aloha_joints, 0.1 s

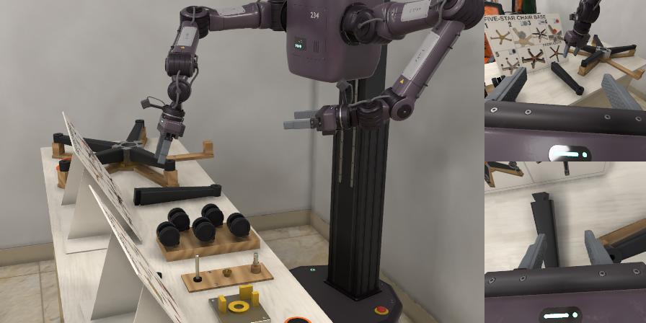R joints 88 21 -108 75 -62 -15 -17, 611 -105 124, 33 -5 -94, -31 -95 -6, 55. L joints 6 108 -68 129 41 31 -116, 380 243 279, 61 -78 -15, -79 -62 -2, 110. Torso joints 757. Base. Camera 1484 1619 735, -53 -79 -31, -83 56 0
[0.110, 1.888, -1.194, 2.246, 0.723, 0.544, -2.028, 1.00, 1.529, 0.358, -1.891, 1.314, -1.081, -0.261, -0.289, 0.50, 0.757, 0.000, 0.000, 0.000]

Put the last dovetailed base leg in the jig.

[0.112, 1.894, -1.193, 2.252, 0.722, 0.541, -2.026, 1.00, 1.524, 0.194, -1.941, 1.179, -1.084, -0.246, -0.283, 0.50, 0.756, 0.000, 0.000, 0.000]
